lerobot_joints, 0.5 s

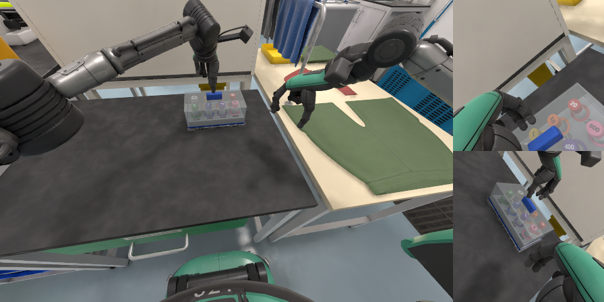R joints 54 73 -30 125 79 -75 15, 467 -234 984, -1 -1 -100, 87 49 -1, 70, tips 15 4 124, 24 89 125, 6 89 125, -10 40 66, -21 40 59. L joints 99 7 -80 62 55 -74 55, 673 -41 972, 1 -2 -100, -100 3 -1, 36, tips 15 -22 124, 24 -73 125, 6 -72 125, -10 -40 66, -21 -40 59. Torso joints 207. Base. Head -8 42. Camera 154 -12 1249, 61 -10 -78, -14 -99 2
{"right_j1.pos": 54.0, "right_j2.pos": 72.6, "right_j3.pos": -29.5, "right_j4.pos": 124.9, "right_j5.pos": 79.3, "right_j6.pos": -75.1, "right_j7.pos": 15.2, "right_grip.pos": 73, "right_thumb_x.pos": 15.2, "right_thumb_y.pos": 4.0, "right_thumb_z.pos": 124.3, "right_index_x.pos": 23.6, "right_index_y.pos": 88.8, "right_index_z.pos": 125.5, "right_middle_x.pos": 6.2, "right_middle_y.pos": 89.3, "right_middle_z.pos": 125.0, "right_ring_x.pos": -9.8, "right_ring_y.pos": 40.0, "right_ring_z.pos": 66.1, "right_little_x.pos": -21.1, "right_little_y.pos": 39.7, "right_little_z.pos": 59.1, "left_j1.pos": 98.8, "left_j2.pos": 7.3, "left_j3.pos": -80.3, "left_j4.pos": 62.0, "left_j5.pos": 55.0, "left_j6.pos": -74.0, "left_j7.pos": 54.9, "left_grip.pos": 37, "left_thumb_x.pos": 15.1, "left_thumb_y.pos": -21.5, "left_thumb_z.pos": 124.4, "left_index_x.pos": 24.1, "left_index_y.pos": -72.5, "left_index_z.pos": 125.3, "left_middle_x.pos": 5.8, "left_middle_y.pos": -72.0, "left_middle_z.pos": 124.9, "left_ring_x.pos": -10.1, "left_ring_y.pos": -39.9, "left_ring_z.pos": 66.1, "left_little_x.pos": -21.1, "left_little_y.pos": -39.5, "left_little_z.pos": 59.1, "t1.pos": 207.4, "forward.pos": 0.0, "left.pos": 0.0, "turn_left.pos": 0.0, "pan.pos": -7.9, "tilt.pos": 42.0}

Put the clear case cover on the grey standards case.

{"right_j1.pos": 54.1, "right_j2.pos": 72.6, "right_j3.pos": -29.5, "right_j4.pos": 124.9, "right_j5.pos": 79.3, "right_j6.pos": -75.1, "right_j7.pos": 15.2, "right_grip.pos": 73, "right_thumb_x.pos": 15.3, "right_thumb_y.pos": 4.1, "right_thumb_z.pos": 124.3, "right_index_x.pos": 23.6, "right_index_y.pos": 89.0, "right_index_z.pos": 125.4, "right_middle_x.pos": 6.2, "right_middle_y.pos": 89.6, "right_middle_z.pos": 125.0, "right_ring_x.pos": -9.9, "right_ring_y.pos": 39.9, "right_ring_z.pos": 66.2, "right_little_x.pos": -20.8, "right_little_y.pos": 39.6, "right_little_z.pos": 59.1, "left_j1.pos": 100.9, "left_j2.pos": 22.8, "left_j3.pos": -78.8, "left_j4.pos": 85.5, "left_j5.pos": 58.5, "left_j6.pos": -81.4, "left_j7.pos": 57.9, "left_grip.pos": 71, "left_thumb_x.pos": 15.0, "left_thumb_y.pos": -4.7, "left_thumb_z.pos": 124.4, "left_index_x.pos": 24.1, "left_index_y.pos": -89.4, "left_index_z.pos": 125.4, "left_middle_x.pos": 5.9, "left_middle_y.pos": -89.1, "left_middle_z.pos": 125.0, "left_ring_x.pos": -10.1, "left_ring_y.pos": -39.9, "left_ring_z.pos": 66.1, "left_little_x.pos": -20.7, "left_little_y.pos": -39.6, "left_little_z.pos": 59.2, "t1.pos": 207.1, "forward.pos": -0.2, "left.pos": 0.0, "turn_left.pos": 0.0, "pan.pos": -7.9, "tilt.pos": 42.0}
